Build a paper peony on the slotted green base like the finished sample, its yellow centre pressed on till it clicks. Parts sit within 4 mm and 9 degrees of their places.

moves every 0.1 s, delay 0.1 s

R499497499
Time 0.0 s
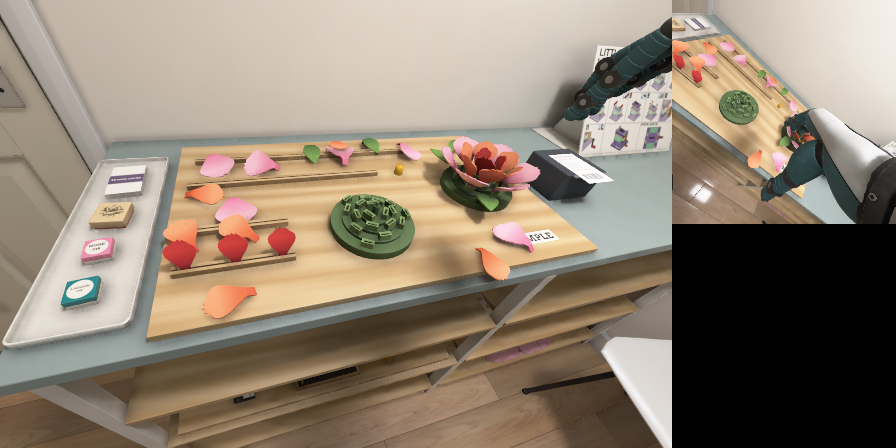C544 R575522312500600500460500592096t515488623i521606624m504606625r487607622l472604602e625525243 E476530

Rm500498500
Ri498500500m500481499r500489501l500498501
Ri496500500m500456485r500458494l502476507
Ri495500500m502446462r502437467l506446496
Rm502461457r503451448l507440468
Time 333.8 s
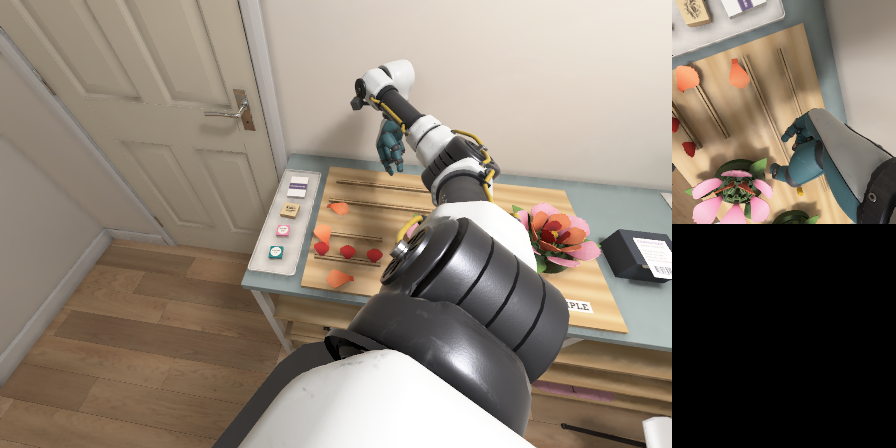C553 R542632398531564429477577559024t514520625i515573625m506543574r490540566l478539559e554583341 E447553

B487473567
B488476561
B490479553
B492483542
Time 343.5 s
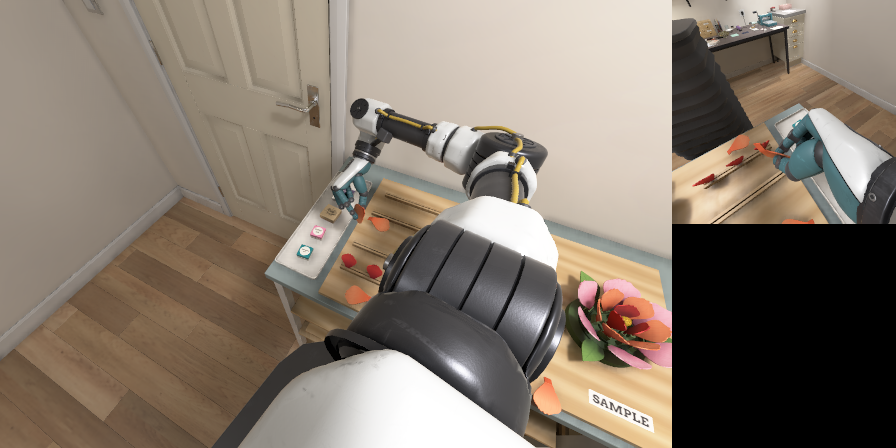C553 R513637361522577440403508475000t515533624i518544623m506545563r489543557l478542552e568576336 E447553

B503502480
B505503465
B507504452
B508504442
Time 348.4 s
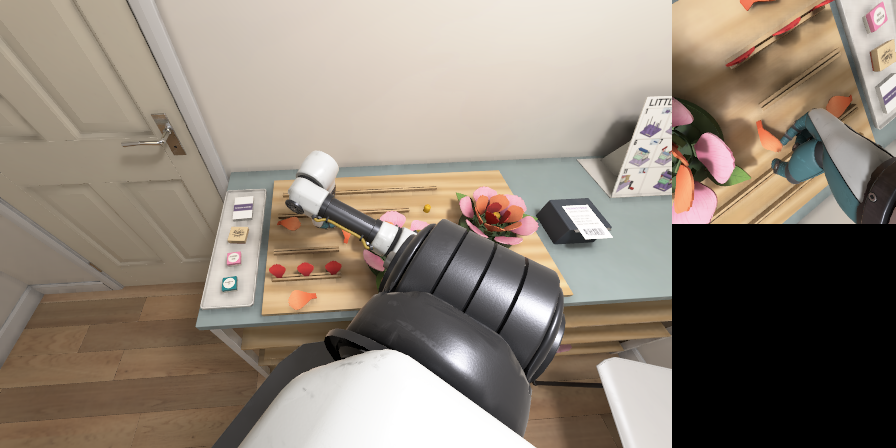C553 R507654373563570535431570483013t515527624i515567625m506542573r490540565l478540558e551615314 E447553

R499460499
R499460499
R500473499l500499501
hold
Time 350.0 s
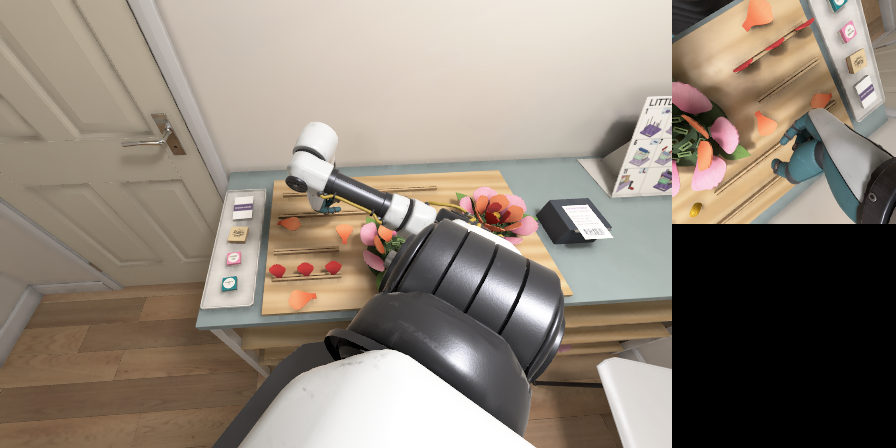C553 R506641374561574529428567481020t515522624i515571626m506543574r490541566l478539560e557603326 E447553

R498511507479511514500
R499509505478513516500
R500507503479513516500
R502506502480514517500
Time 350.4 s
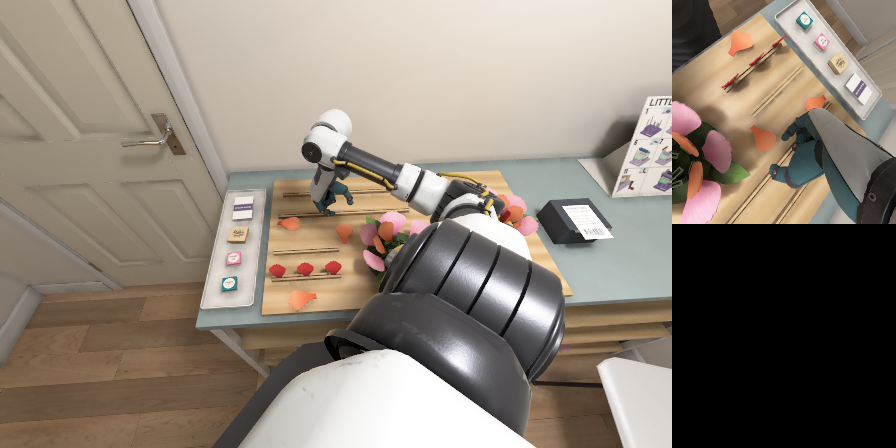C553 R505646375548588497414546477026t515518624i515575626m506543574r490541566l478539560e561593332 E447553

R503506501481514518500
R505507499481515518500
R505509498482515518500
R505516497485515517500
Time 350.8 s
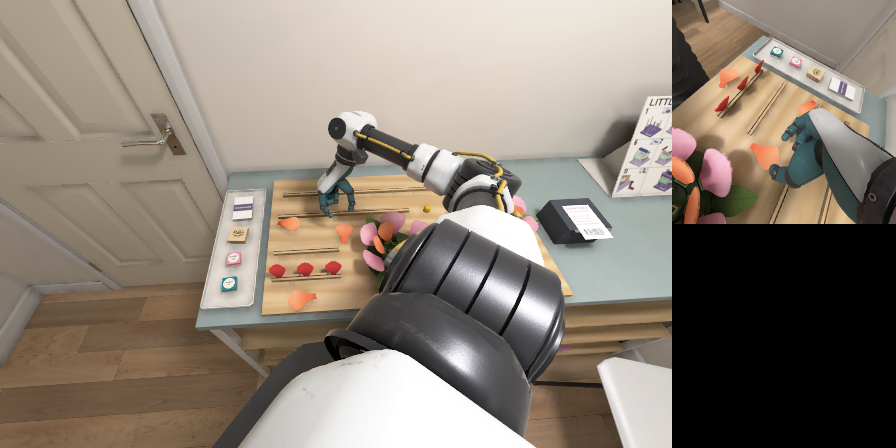C553 R505650375521591465402518487026t515518624i515576626m506543574r490541566l478539560e564586334 E447553

R504521497488513514500
R502523497493508508500
R500520497
R499512498
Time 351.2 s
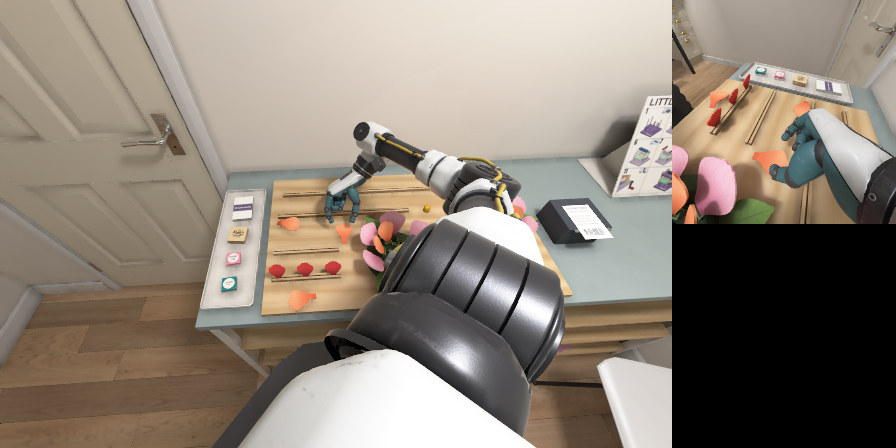C553 R506658374500587450400501501026t515518624i515576626m506543574r490541566l478539560e561592332 E447553

R499504499500499500500
R499499499
hold
hold
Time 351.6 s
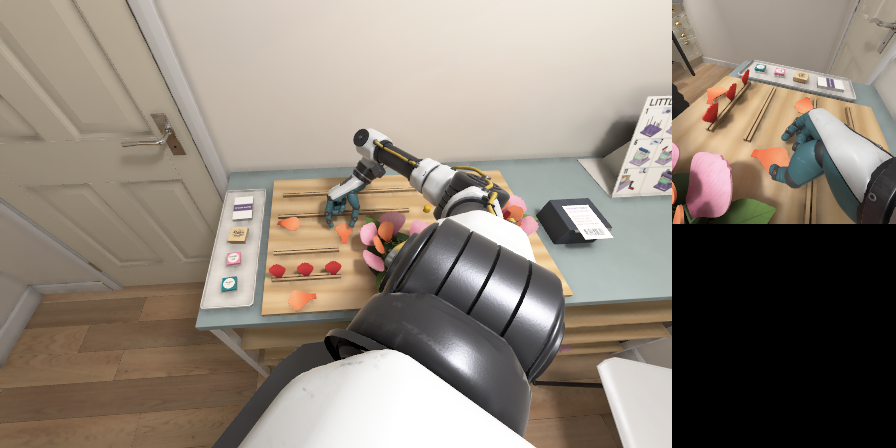C553 R506661374500587450400500500026t515518624i515576626m506543574r490541566l478539560e560593331 E447553

hold
hold
R501497499
hold
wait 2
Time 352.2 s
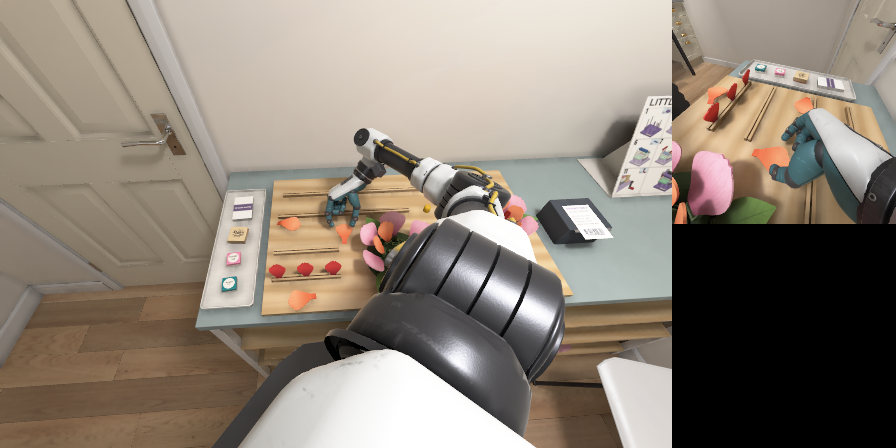C553 R506660374500587450400500500026t515518624i515576626m506543574r490541566l478539560e560593332 E447553

R499500497500501500500
R499502497
R499505498
R499507498
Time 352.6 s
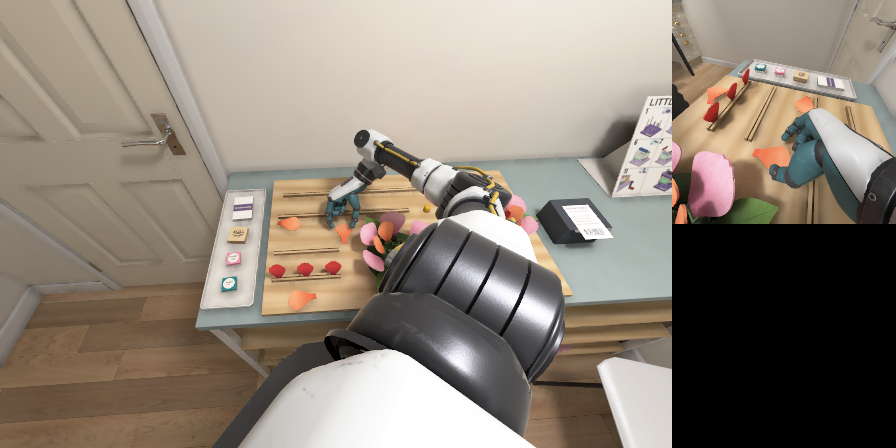C553 R506662373500587450400500501026t515518624i515576626m506543574r490541566l478539560e560594331 E447553

R499507498
R500506499
R500503499
hold
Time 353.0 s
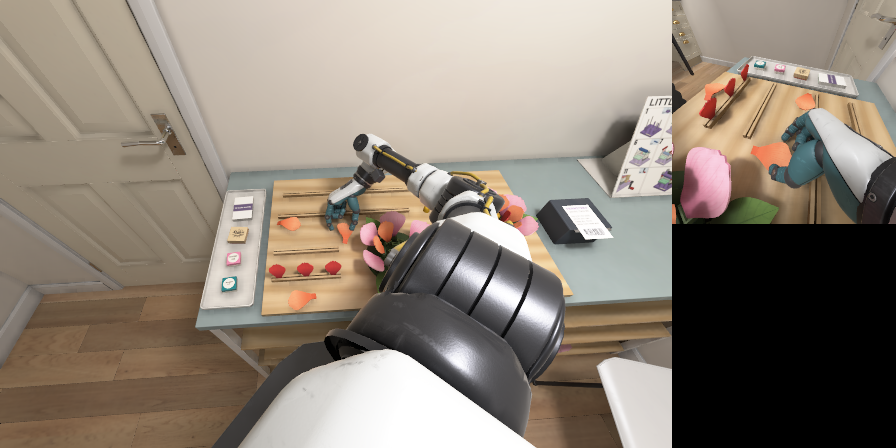C553 R506664373500587450400500501027t516518624i515576626m506543574r490541566l478539560e558595331 E447553

hold
Rt499505500i500495500
hold
Ri500495500
Rt498505500i499495500
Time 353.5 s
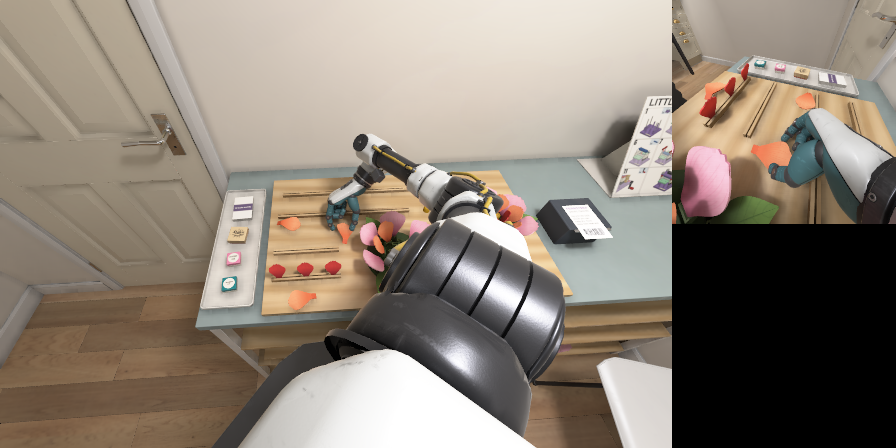C553 R506664374500587450400501501023t517520624i515571626m506543574r490541566l478539560e558595331 E447553

Ri499495500
Rt498505500i500494500
Rt498506500i501494500
Ri501494500
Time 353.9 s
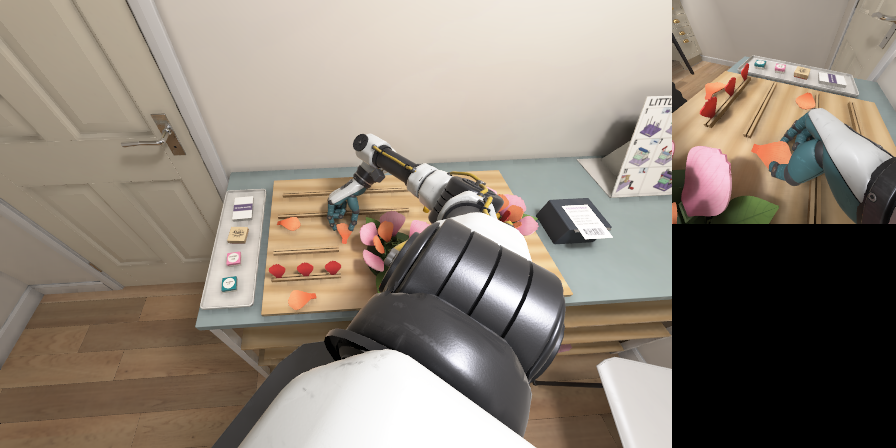C553 R506664374500587450400501501018t517522625i515566626m506543574r490541566l478539560e558595331 E447553

Rt498507499i500499499
Rt498508499
hold
hold
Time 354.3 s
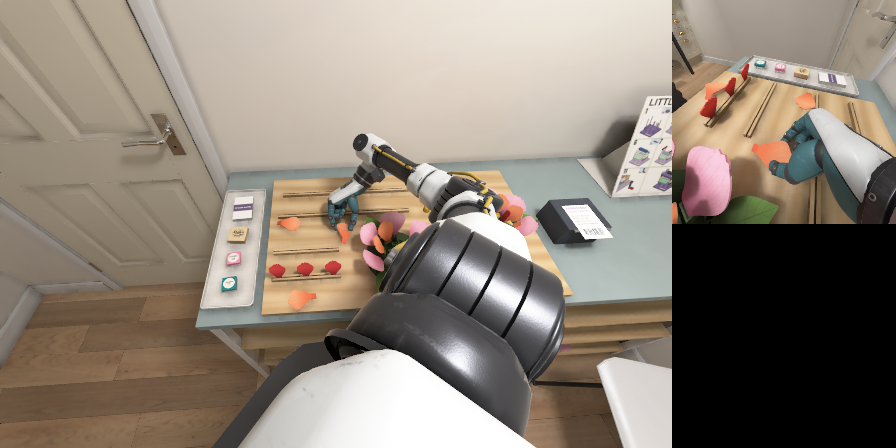C553 R506664374501587450400501501016t517524625i515564625m506543574r490541566l478539560e558595331 E447553

Rt498508499i500501500
hold
Rt498508499
Rt498509499
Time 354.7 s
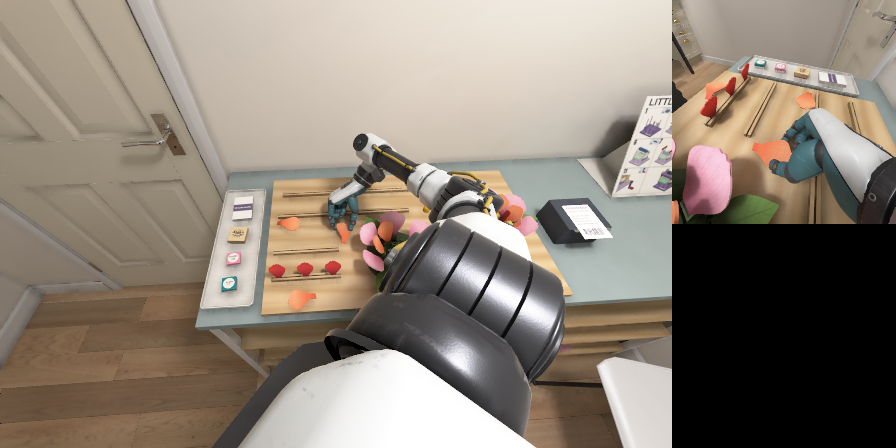C553 R506664374501587450400501501015t518525626i515566625m506543574r490541566l478539560e558595331 E447553

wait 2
R498501498500501501500t498510499
hold
Rt498511499
Rt498512498
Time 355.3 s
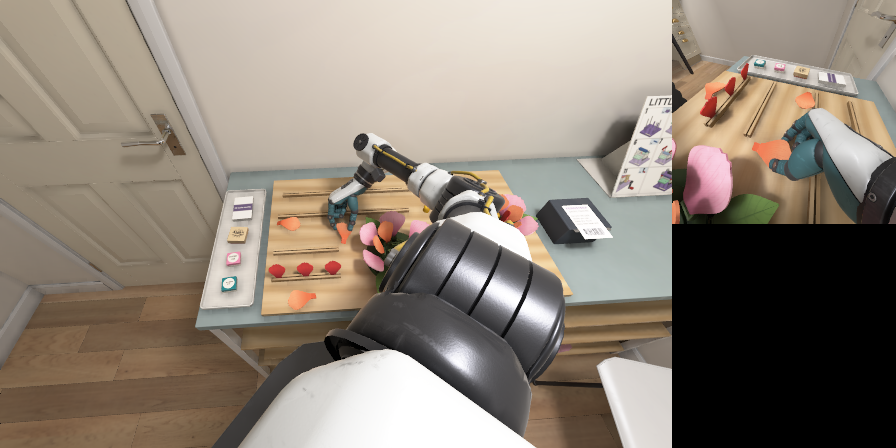C553 R507664374501587450400501501014t518526626i515566625m506543574r490541566l478539560e558595331 E447553

Rt498513498
Rt497513498
Ri500499500
Rt496510499i500499500
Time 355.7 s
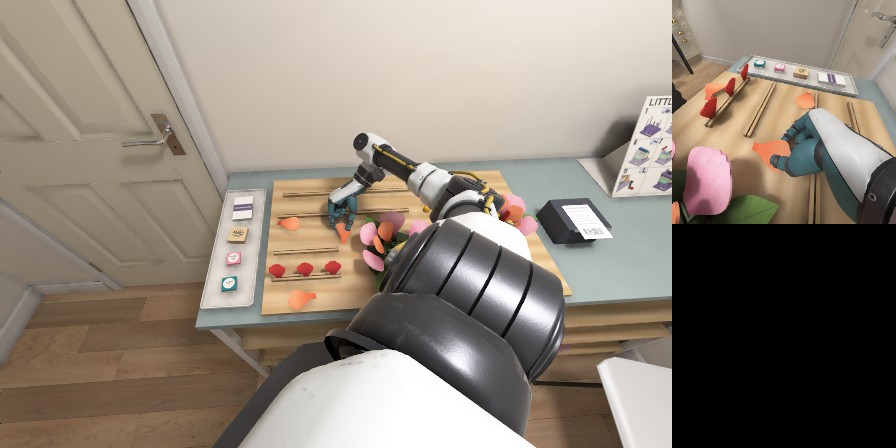C553 R506664374501587450400501501007t519534626i515568626m506543574r490541566l478539560e559595331 E447553

Rt496509499
Rt497506498i501495499
Rt497512495i501488497m500500498r500500499l501501498
Rt498518492i502482495m500500497r500500497
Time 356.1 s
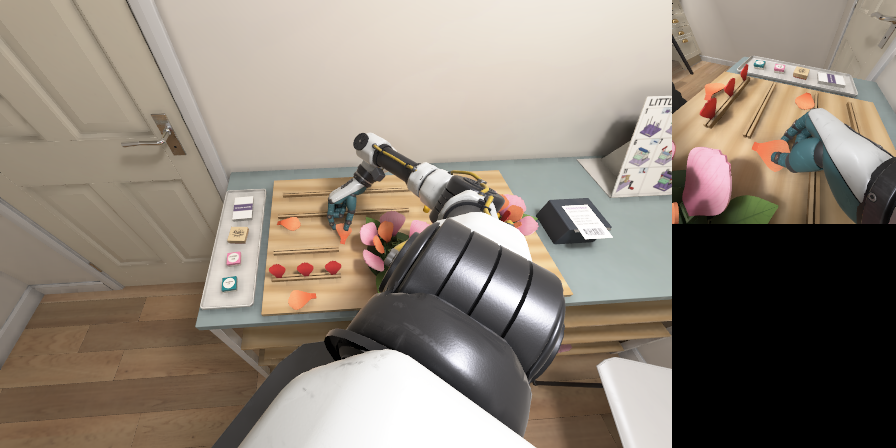C553 R506664374500587450400501501005t519536626i515568626m506543573r490541566l479539559e558595331 E447553

Rt498520492i503481494m500500497l501500497
Rm500500497r500500497l501500497
R499502498m500500497r500500497
R499501498m500500497r500500497l500500498
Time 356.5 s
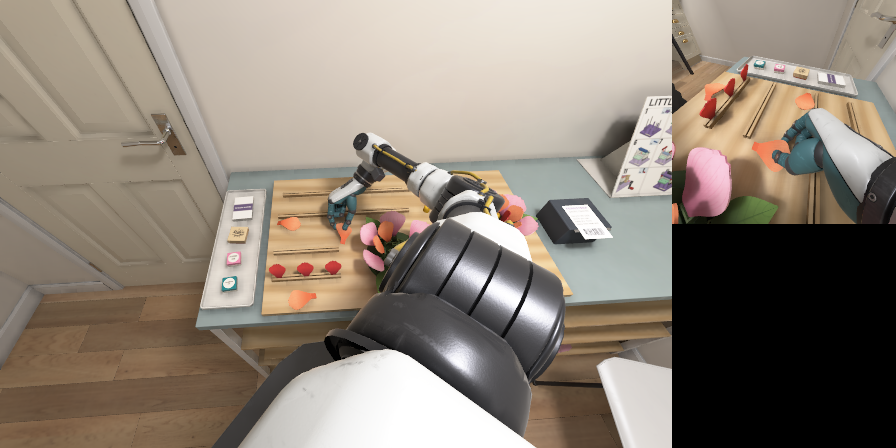C553 R506664374500587450400501501000t519540624i516565625m507544569r490540562l479539555e559595331 E447553

R499500497m500500497r500500497l500500498
R499498497
R499497498i502486496m500500497r500501497l500501498
R499496498
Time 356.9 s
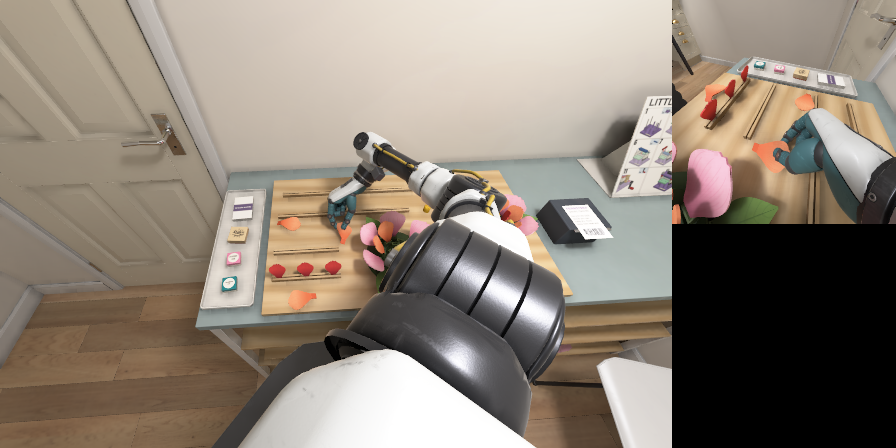C553 R506663374500587450400501501000t519543623i516561624m507544566r490541559l479540553e560594331 E447553

R499495498
R499494498i501491497m500501498r500501499l500501499
R499493499
R499492499
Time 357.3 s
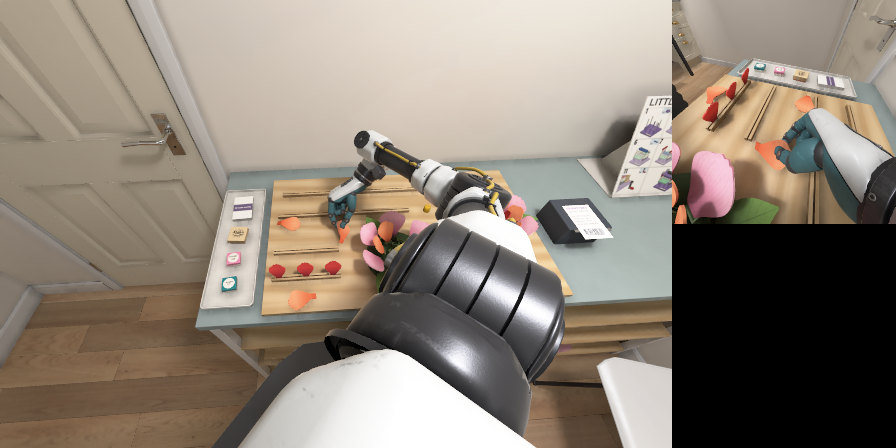C553 R506661373500587450400501501000t518546622i516559624m507545563r490542557l478541552e561593331 E447553

R500493499t499505499i501495499r500501499l500501499
R500494498t499500500i500499500
hold
R499497499t499503499i500498499l501500500
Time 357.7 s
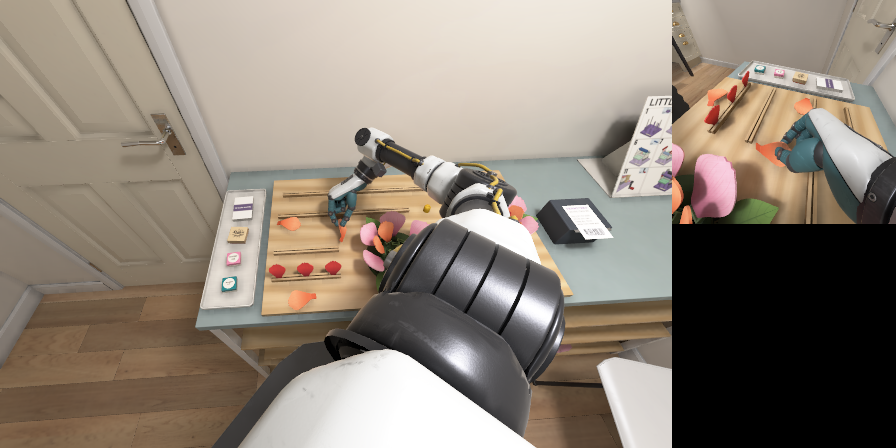C553 R506659373500587450400500501000t517545623i516560624m507545563r490543556l478542551e562591332 E447553

R499496499t500504499
R499487499i500498500m500500501
R500476499
R500467499t501502499
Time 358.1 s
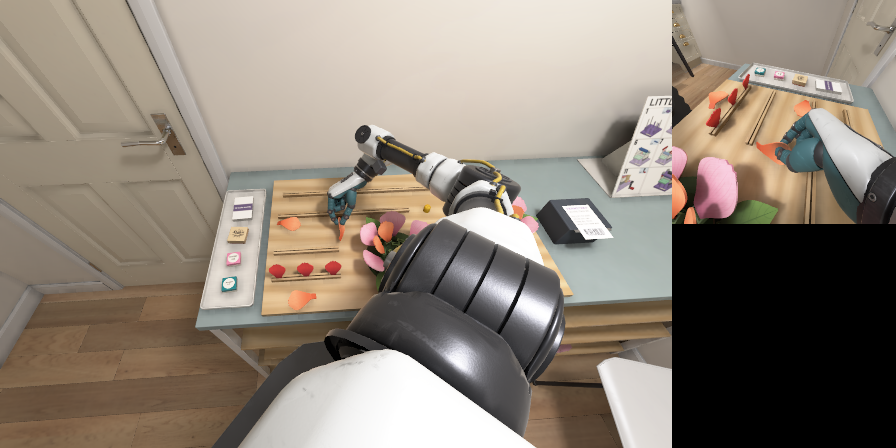C553 R506655373500587450400500501000t517546623i516560624m507545563r490543556l479542551e565587332 E447553

R500465499i501496499l500499501
R500476498t501503499
R500489498
Ri500497499
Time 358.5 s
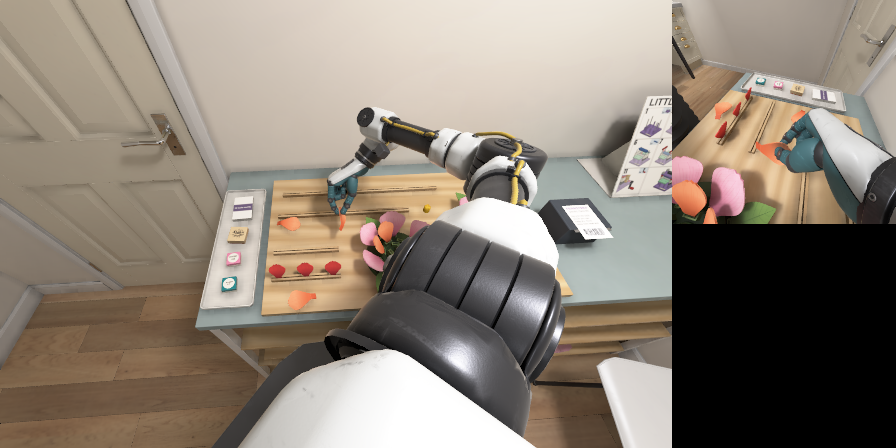C553 R506646373500587450400500501000t518545623i516559624m507545564r490543556l478541552e569577335 E447553

hold
Rr499500500
R495497497503496502500
R488495494507489505500
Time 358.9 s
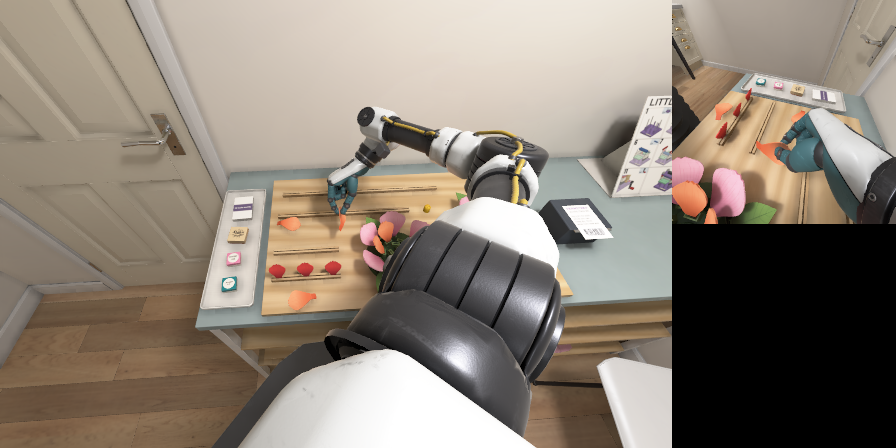C553 R506646373500587451400499500000t518545623i516559624m507545564r490543556l478541552e568577335 E447553

R481493492511482509500
R478491490513477511500t501503499
R477490489515475512500
R477489488516475513500
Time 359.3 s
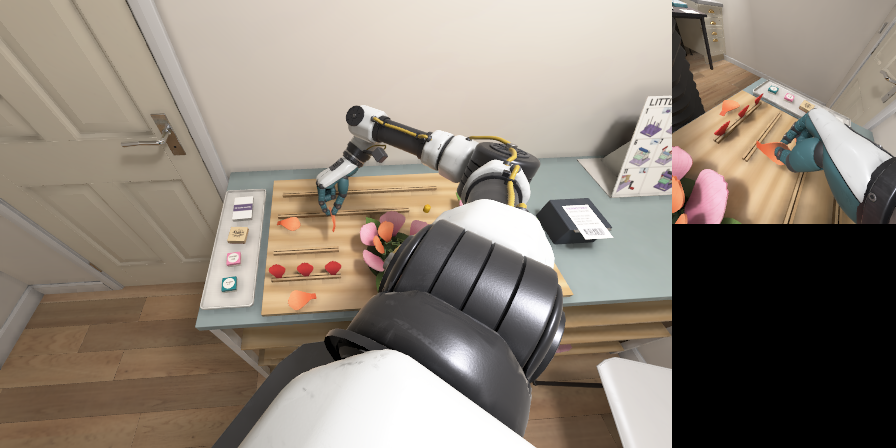C553 R498643370499594467406488469000t518545623i516559624m507545564r490543556l478541552e566581335 E447553

R477489488516475513500
R477489488516475513500
R478489488515475513500
R478489488515475513500t501504499
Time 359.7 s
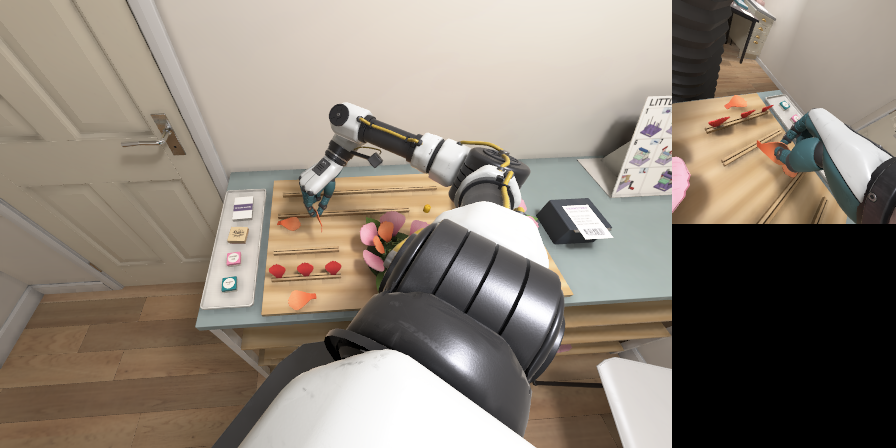C553 R488639367489599487426483435000t518545623i516559624m507545564r490543556l478541552e564584335 E447553

R478489488516476513500t501506498i500495498m500500499l500501499
R479489488516476514500t501503499i500497499
R479490488516476514500t501504498i500496499
R479490488516475513500t501506498i501494499
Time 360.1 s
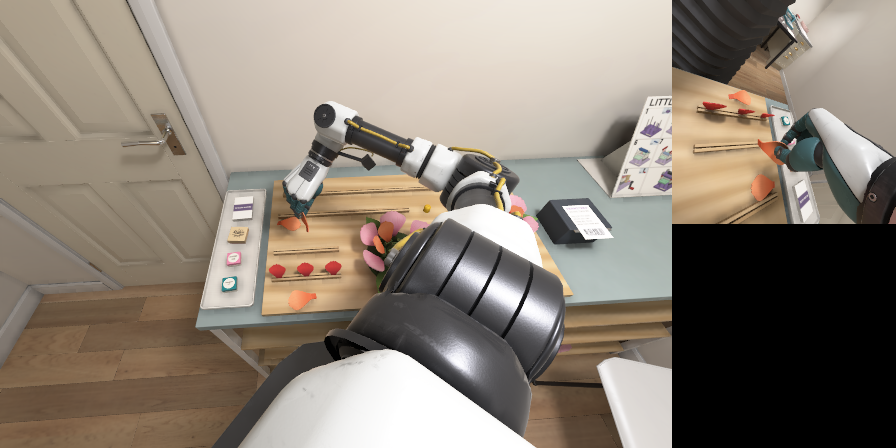C553 R479635363471596503456489411000t519546623i516559624m507545563r489543556l478542551e561587335 E447553

R479490488516475513500t501507497i501493498
R479489489516476514500
R480489489516476514500t501508497i501492497
R480489488516476513500t501509497i501491497
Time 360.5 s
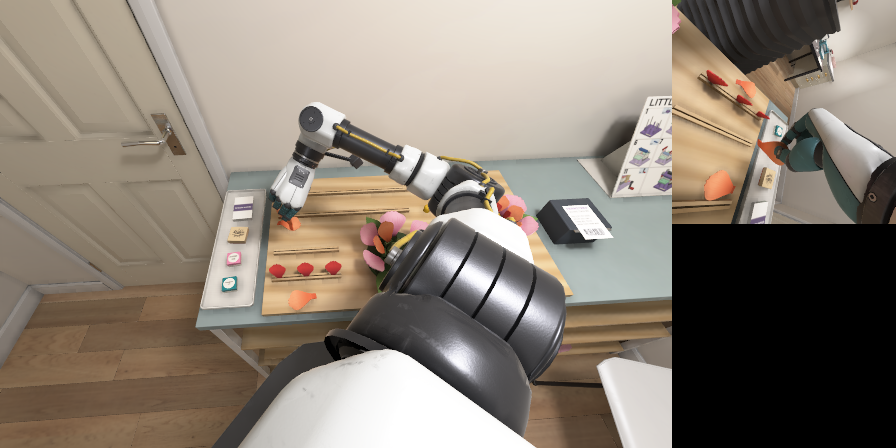C553 R470631359451587510489506401000t519546623i516558624m507545563r489543556l478542551e557592334 E447553

R480489488517476513500t501510496
R480489488517476514500t501511496i502490497
R481490489516478513500
R483490490514480512500i502489496
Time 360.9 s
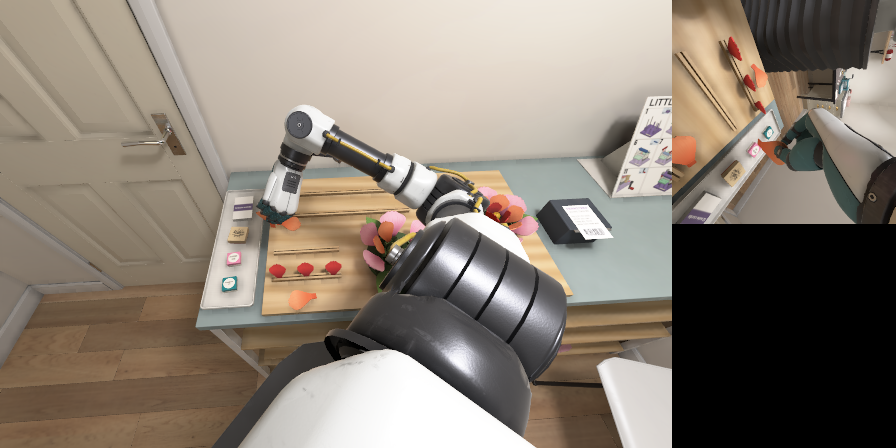C553 R461627355432573510519530407000t519547623i516559624m507545563r489543556l478542551e552598332 E447553

R488493492510486508500
R494496496505493504500
hold
hold
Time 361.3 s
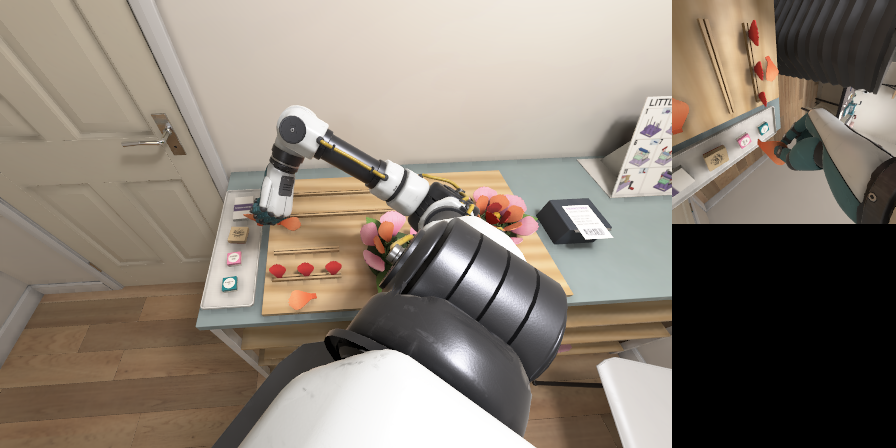C553 R458625353426567507528540413000t519547623i516558624m507545563r489543556l478542551e550600331 E447553

R500498499500500500500
B499500499
B494498493
B484495482
R502498498 B473492469
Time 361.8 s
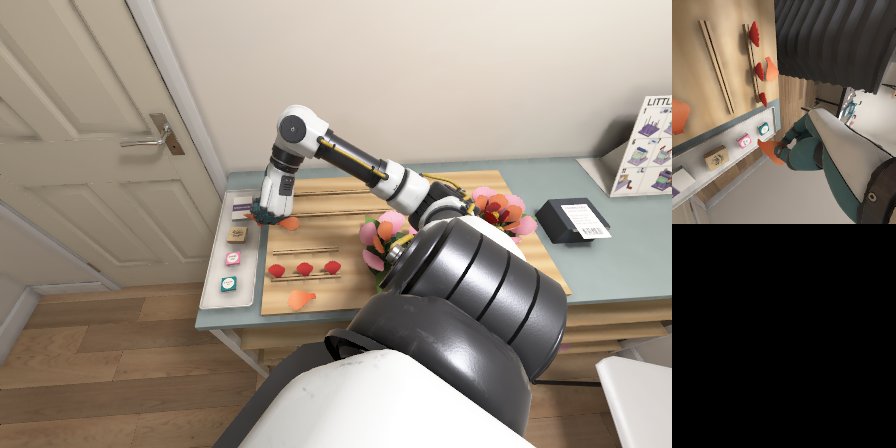C553 R459625353426567507528540413000t519547623i516558624m507545563r489543556l478542551e555599330 E447553

B464490458
B457489451
B452488446
B451487445
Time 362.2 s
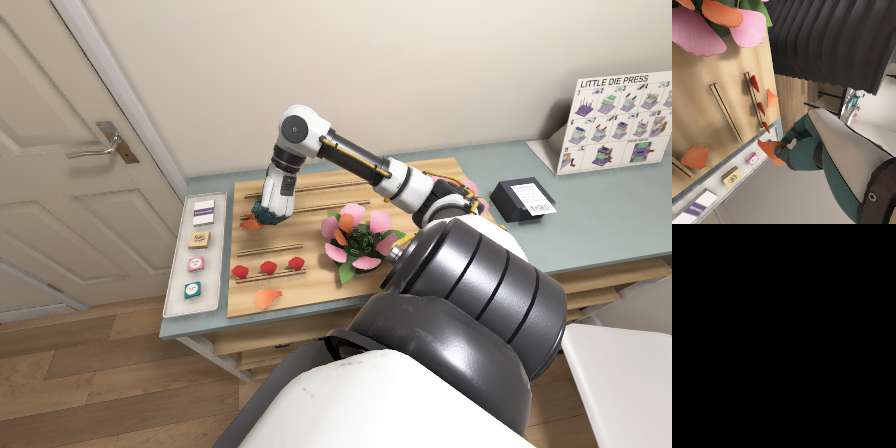C553 R459625352426567507528540413000t519547623i516558624m507545563r489543556l478542551e557599329 E447553

B453488447
B459489452
B466491460
B476493472
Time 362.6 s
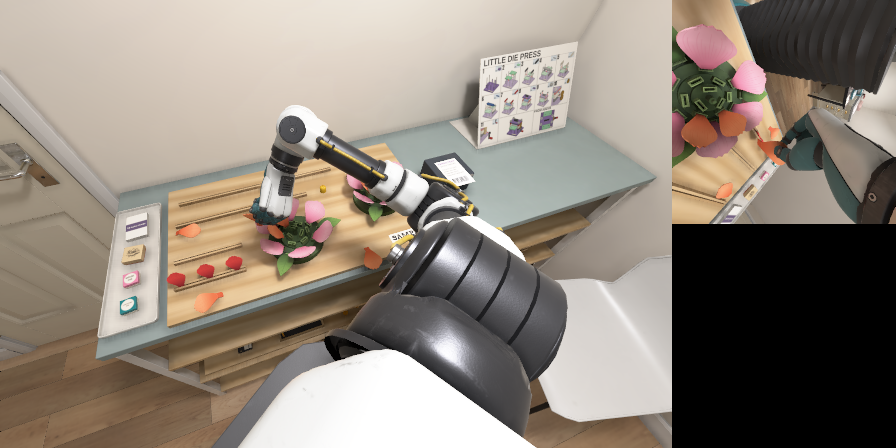C553 R457625353426566507528540413000t519547623i516558624m507545563r489543556l478542551e551600331 E447553

B486496484
hold
hold
hold
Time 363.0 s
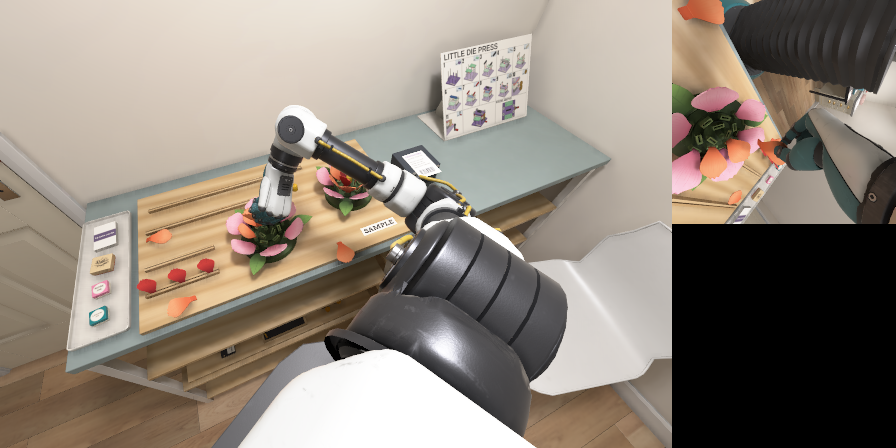C553 R457625353426567507528540413000t519547623i516558624m507545563r489543556l478542551e547601332 E447553

hold
hold
hold
hold
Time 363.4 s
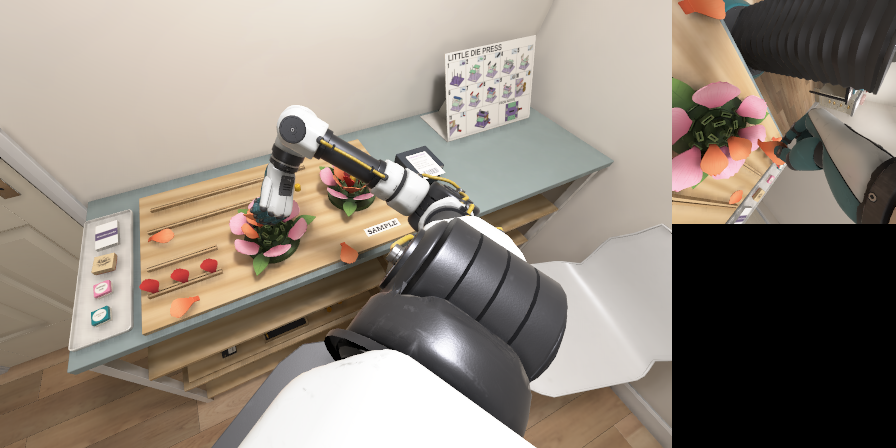C553 R458625353426567507528540413000t519547623i516558624m507545563r489543556l478542551e551600331 E447553

hold
hold
hold
hold
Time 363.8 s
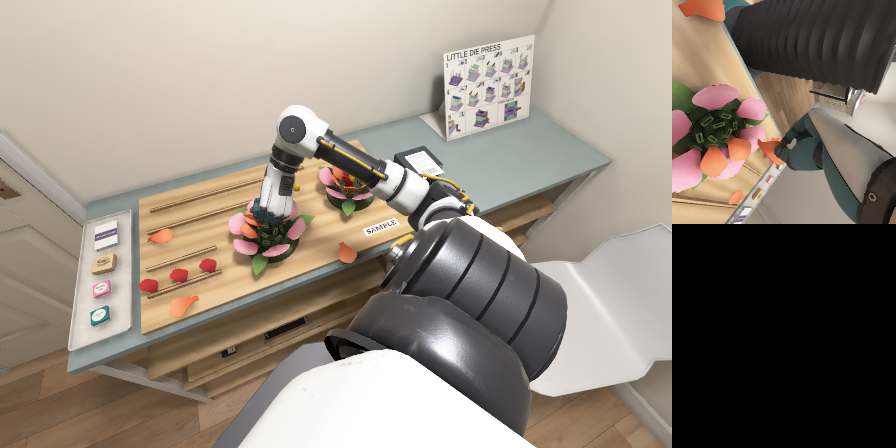C553 R458625353426567507528540413000t519547623i516558624m507545563r489543556l478542551e550600331 E447553

R499509497508497500500
R499520495514495500500
R499531494513495500500
R500536496508497499500
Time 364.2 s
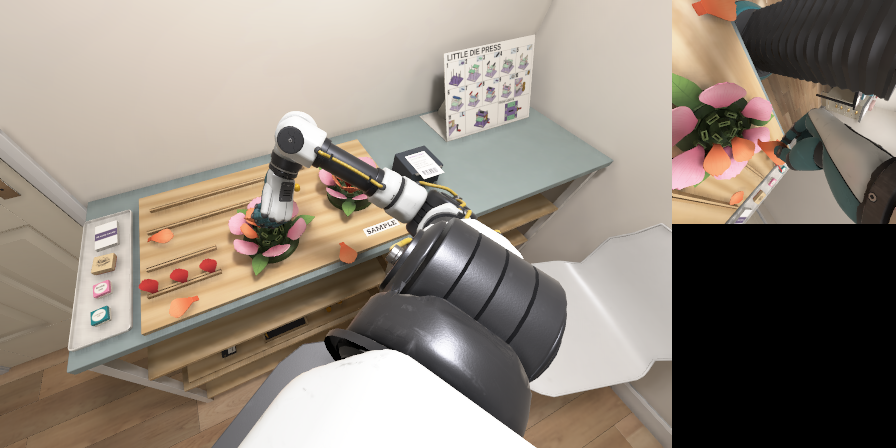C553 R458631352425565512532550419000t519547623i516558624m507545563r489543556l478542551e549607326 E447553

R500533498
R500524499i502488495
R499512500t502512495i502487495
hold
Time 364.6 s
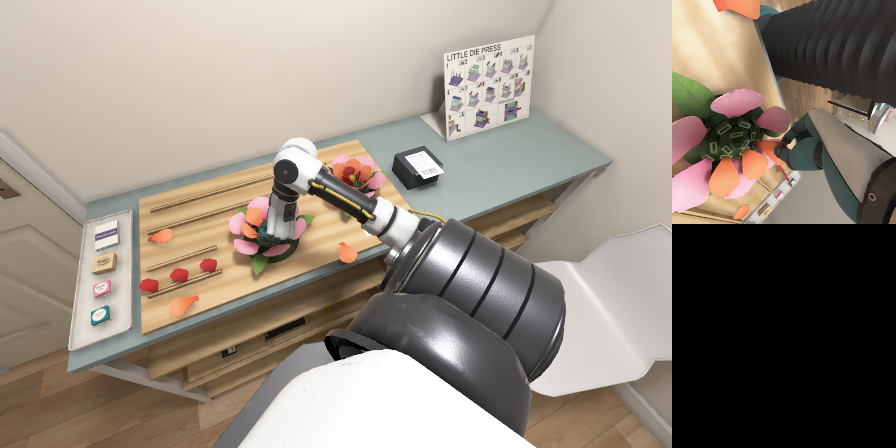C553 R458643352426566513533554422000t520547623i516558624m507545563r489543556l478542551e547613320 E447553

R499499499t501512495
hold
hold
hold
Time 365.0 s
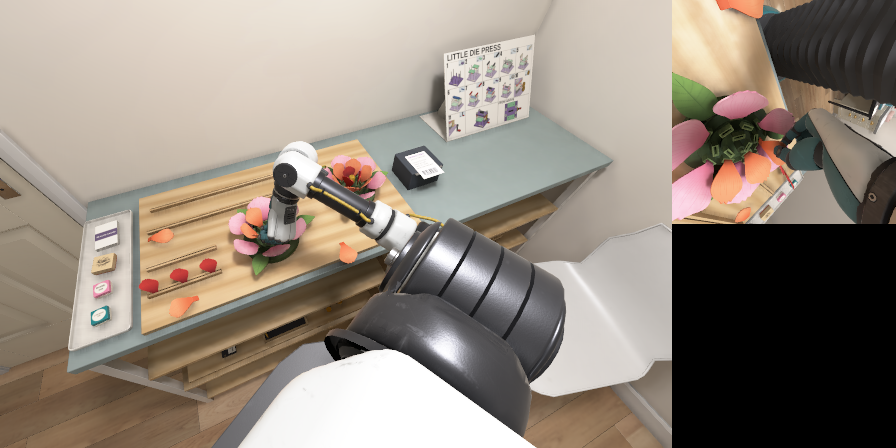C553 R458643352426566513533553422000t520547623i516558624m507545563r489543556l478542551e546613319 E447553

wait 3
R499500499502499501500
R499501499504498501500
R500501498505497501500
R500501498505497501500
